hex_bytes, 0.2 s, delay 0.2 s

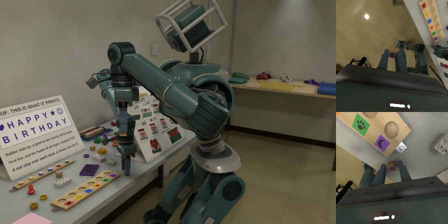R -166 606 1251, 0 100 0, -42 0 91, 34. L -122 292 882, 1 100 0, -17 0 98, 19. Base. Camera 633, 1 27 96, 100 -2 0

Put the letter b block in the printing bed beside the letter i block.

7F87F7804800800800E8B800800800800800800E70800800800
